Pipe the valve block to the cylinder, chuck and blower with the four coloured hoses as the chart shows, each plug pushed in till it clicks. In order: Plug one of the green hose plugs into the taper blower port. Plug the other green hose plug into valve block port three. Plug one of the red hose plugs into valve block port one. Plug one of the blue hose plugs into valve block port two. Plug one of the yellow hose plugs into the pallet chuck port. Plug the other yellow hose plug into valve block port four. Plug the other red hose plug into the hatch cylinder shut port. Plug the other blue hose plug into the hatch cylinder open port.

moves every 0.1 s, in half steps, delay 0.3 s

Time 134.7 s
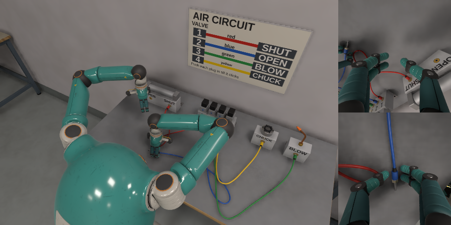C547 R475750415496600498473497404024t500479645i512520647m488520646e547680392 L459720467500600499485501599025t500521645i512480647m488480646e385674474

Rt500505500i500495500m500496500
Ri500495500m500496500
Rt500504500i500495500m500496500
Rt500504500i500495500m500495500
Rt500499500i500495500m500501500
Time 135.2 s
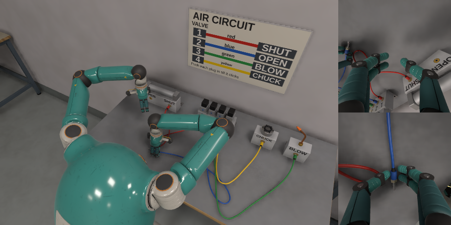C547 R475750416496600499473498404013t500483645i512513647m488514646e547680392 L459720467500600499485501599025t500521645i512480647m488480646e385674474

Rt500503499i500497499m500498499
Rt500511495i500492496m500492496
Rt500519491i500488493m500486494
Rt500520491i500486493m500485494
R501498498
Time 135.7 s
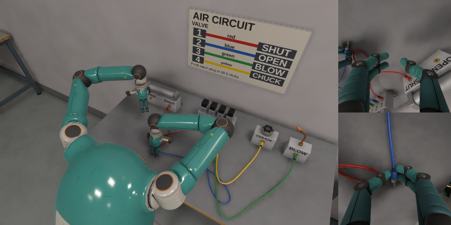C547 R475750416496600498473497404010t500484645i512509647m488513646e547680392 L459720467500600499485501599025t500521645i512480647m488480646e385674474

R501490498499500502500
R501472498502500508500
R503456499506500518500
R504446498506500525500e542482451
R503440499507500528500
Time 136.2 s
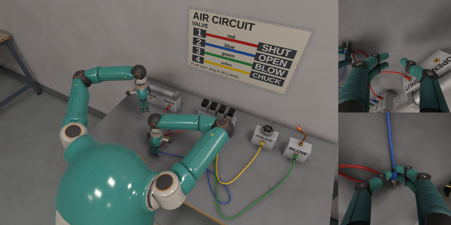C547 R475749415495600498473497404007t500486644i512509646m488511646e548679390 L459720467500600499485501599025t500521645i512480647m488480646e385674474

R503444499508500526500
R503456499506500520500
R500478500503500511500
hold
R500500500
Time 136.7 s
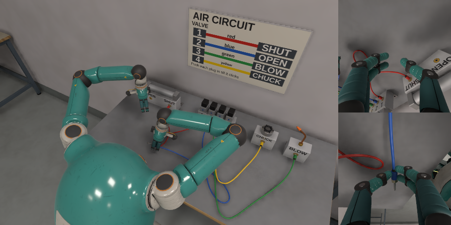C547 R476734415473596505473497404007t500486644i512509646m488511646e558677378 L459720467501600499485501599025t500521645i512480647m488480646e385674474

hold
B500501501
R500500500 B501504508
B502511521
B503518535
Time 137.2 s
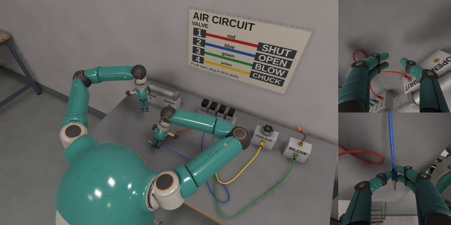C547 R475732415470595505474497404007t500486644i512509646m488511646e559677377 L459720467500600499485501599025t500521645i512480647m488480646e385674474

B504525547
B504530555
B504532560
B504532560
B504529556
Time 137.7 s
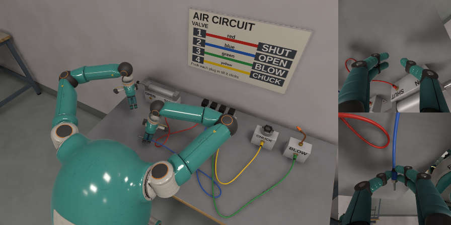C547 R460732426469595502485497401007t500486644i512509646m488511646e550677394 L438720475500600499473501596025t500521645i512480647m488480646e367674473

B503525548
B502519537
B502512523
hold
hold
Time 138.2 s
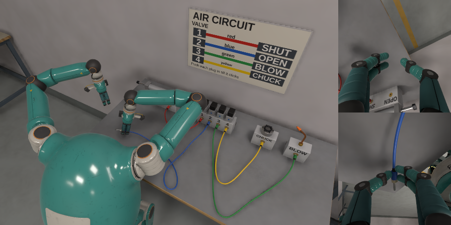C547 R429732440470595495507497400007t500486644i512509646m488511646e520677431 L396720483501600499453501588025t500521645i512480647m488480646e324674465

hold
hold
hold
hold
hold
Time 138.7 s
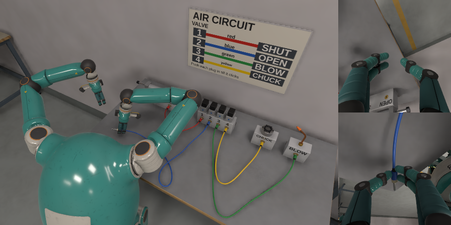C547 R427732440470595495508497400007t500486644i512509646m488511646e519677433 L394720483501600499452501588025t500521645i512480647m488480646e322674464

R502500504500502500500 L497500501500502500500
R507498519500514500500 L479500504500512500500
R516496535500530500500 L458500507502524501500
R522496549501548498500 L453498508502532501500
R525496555501562498500 L458498507499532502500
